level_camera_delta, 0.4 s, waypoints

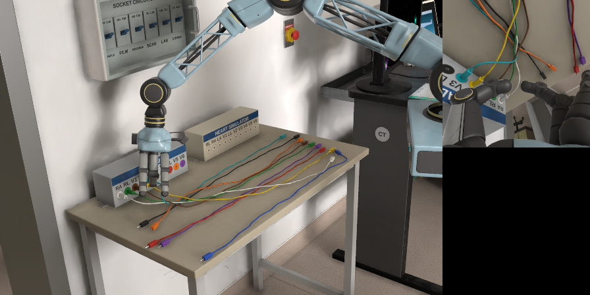R -249 720 1482, -12 98 -18, 16 -16 -97, 16, tips 0 -21 158, 30 125 157, 0 18 160, -30 122 159. Base. Camera 799, -2 38 92, 100 6 0

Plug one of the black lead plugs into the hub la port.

R488505434511441500501t500500499i500500500m500501500r500503497 B500500500
